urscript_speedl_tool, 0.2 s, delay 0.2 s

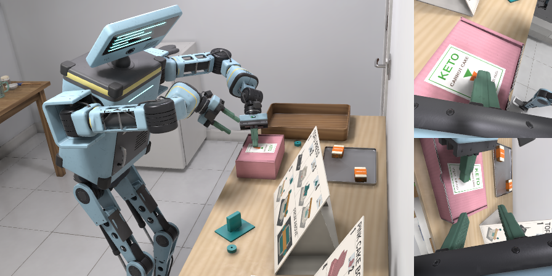R 13 773 1695, 77 64 -9, 63 -77 -7, 50. L 98 885 1740, -4 67 -74, -100 1 6, 0. Base. Camera 974, -5 43 90, 99 11 0

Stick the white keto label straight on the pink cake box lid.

speedl(in_tool([0.000, 0.000, 0.000, 0.00, 0.00, 0.00]), a=5) # right
rq_move(139) # right
speedl(in_tool([0.073, -0.014, -0.120, 0.00, 0.00, 0.00]), a=5) # left
rq_move(162) # left
set_base([0.000, 0.000, 0.00])
